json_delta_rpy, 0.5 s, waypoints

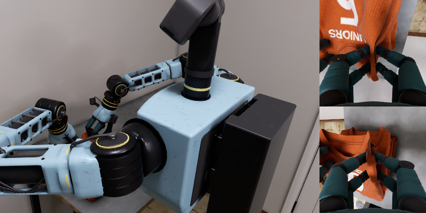R 486 -62 145, 19 34 -92, 7 -94 -34, 0, tips 19 -10 129, 19 6 128, -19 8 128, -19 -9 129. L 487 59 146, 19 -34 -92, 7 94 -33, 2, tips 18 11 129, 19 -8 129, -19 -8 128, -19 11 130. Base. Camera -217 526 747, 51 -73 -45, -79 -60 8

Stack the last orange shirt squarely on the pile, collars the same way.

{"right": {"position": {"x": 14.6, "y": -1.0, "z": -32.1}, "rotation": {"roll": -0.3, "pitch": 7.3, "yaw": 0.0}, "thumb": {"thumb_x": -0.5, "thumb_y": 23.1, "thumb_z": -13.4}, "index": {"index_x": 0.0, "index_y": -31.5, "index_z": -23.4}, "middle": {"middle_x": 0.0, "middle_y": -32.9, "middle_z": -23.6}, "ring": {"ring_x": 0.0, "ring_y": 34.3, "ring_z": -25.3}}, "left": {"position": {"x": 14.7, "y": -0.7, "z": -32.2}, "rotation": {"roll": 0.3, "pitch": 7.8, "yaw": 0.3}, "grip": 0.00, "thumb": {"thumb_x": 0.5, "thumb_y": -23.4, "thumb_z": -13.6}, "index": {"index_x": 0.0, "index_y": 33.5, "index_z": -25.8}, "middle": {"middle_x": 0.0, "middle_y": 33.2, "middle_z": -25.6}, "ring": {"ring_x": 0.0, "ring_y": -36.9, "ring_z": -27.2}}, "base": {"forward": 0.1, "left": -0.2, "turn_left": 0.0}}
